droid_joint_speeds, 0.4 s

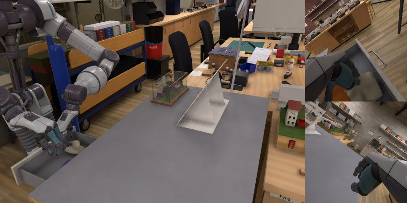R joints 68 76 -82 113 28 -38 64, 658 -397 998, 26 2 -97, 96 6 26, 24, tips 21 36 153, 30 80 155, 6 80 154. L joints 58 22 -85 103 59 -58 -14, 446 -159 824, 1 10 -99, 2 99 10, 0, tips 22 -46 154, 29 -67 154, 6 -65 155. Torso joints 568. Base. Camera 1278 -839 1506, -41 80 -44, 90 44 -3

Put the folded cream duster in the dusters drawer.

[0.00, 0.00, 0.00, 0.00, 0.00, 0.00, 0.00, 0.80, 0.000, 0.000, 0.000, 0.000, 0.000, 0.000, 0.000, 0.000, 0.000, 0.00, -0.05, -0.02, -0.05, -0.02, -0.02, 0.01, 1.00, 0.000, 0.000, 0.000, 0.000, 0.000, 0.000, 0.000, 0.000, 0.000, 0.000, 0.000, 0.000, 0.000]
